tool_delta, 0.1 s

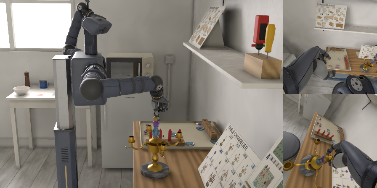R 80 524 1499, -1 100 -2, 30 2 95, 4, tips 1 34 124, 26 61 125, 7 45 70, -10 41 63, -21 41 56. L -256 143 2163, 25 77 -59, -93 1 -38, 27, tips 15 -18 124, 15 -76 125, 6 -44 74, -10 -40 66, -21 -39 59. Base. Camera 829, 0 26 97, 100 -1 0

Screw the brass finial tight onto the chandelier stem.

R500500500500500500496t517513496i494486494m500500499r500500500l499500500 L500500500500500500501t500500500i500501500m500500500r500500499l501500500 B500500500
